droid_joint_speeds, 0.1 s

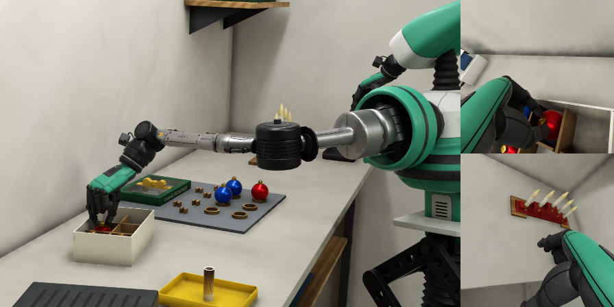R joints -3 124 25 124 95 -55 54, 471 -239 236, 0 0 -100, 100 0 0, 96, tips 15 -12 123, 21 106 124, 4 106 125, -13 107 122, -28 104 102. L joints 70 84 -67 70 50 -73 76, 445 728 68, 0 5 -100, -12 -99 -5, 6, tips 15 -32 125, 16 -61 126, 7 -45 63, -10 -43 56, -22 -41 51. Torso joints 236. Base. Camera -927 1533 609, 74 -64 -23, -65 -76 4

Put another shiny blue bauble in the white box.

[0.01, -0.01, 0.00, 0.00, 0.00, 0.00, 0.00, 0.00, 0.000, 0.000, 0.000, 0.000, 0.000, 0.000, 0.000, 0.000, 0.000, 0.000, 0.000, 0.000, 0.000, 0.000, 0.000, 0.13, 0.06, 0.14, 0.12, -0.03, -0.25, -0.12, 0.88, 0.000, 0.000, 0.000, 0.000, 0.000, 0.000, 0.000, 0.010, 0.053, 0.000, 0.012, 0.012, -0.001, 0.002, 0.031, 0.000, 0.000, 0.000, 0.00]
